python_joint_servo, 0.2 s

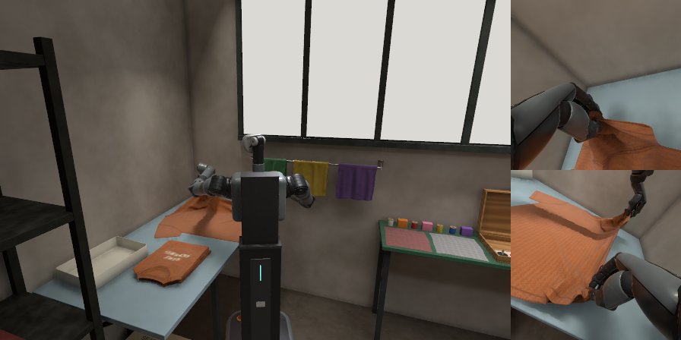R joints 43 30 -40 95 70 -71 -12, 566 5 884, -17 7 -98, 41 91 -1, 0, tips 17 43 122, 25 59 125, 6 56 123, -13 53 121. L joints 53 46 -31 59 43 -64 28, 765 406 962, 1 0 -100, -97 -24 -1, 2, tips 17 -41 121, 25 -59 124, 6 -60 124, -13 -57 121. Torso joints 647. Base. Camera -1417 60 1680, 97 -3 -26, -3 -100 -1
right.servo_j([0.744, 0.526, -0.701, 1.650, 1.214, -1.245, -0.208])
right.gripper.move(0.000)
right.move_thumb(0.017, 0.043, 0.122)
right.move_index(0.025, 0.059, 0.125)
right.move_middle(0.006, 0.056, 0.123)
right.move_ring(-0.013, 0.053, 0.121)
left.servo_j([0.929, 0.803, -0.547, 1.034, 0.749, -1.120, 0.490])
left.gripper.move(0.002)
left.move_thumb(0.017, -0.041, 0.121)
left.move_index(0.025, -0.059, 0.124)
left.move_middle(0.006, -0.060, 0.124)
left.move_ring(-0.013, -0.057, 0.121)
torso.move(0.647)
base.move(0.000, 0.000, 0.000)

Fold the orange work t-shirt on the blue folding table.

right.servo_j([0.737, 0.531, -0.710, 1.674, 1.195, -1.242, -0.203])
right.move_thumb(0.018, 0.052, 0.118)
right.move_index(0.024, 0.050, 0.121)
right.move_middle(0.006, 0.055, 0.123)
left.servo_j([0.878, 0.834, -0.520, 1.108, 0.754, -1.116, 0.499])
left.gripper.move(0.000)
left.move_thumb(0.018, -0.048, 0.119)
left.move_index(0.025, -0.054, 0.122)
left.move_middle(0.006, -0.057, 0.123)
left.move_ring(-0.014, -0.057, 0.121)
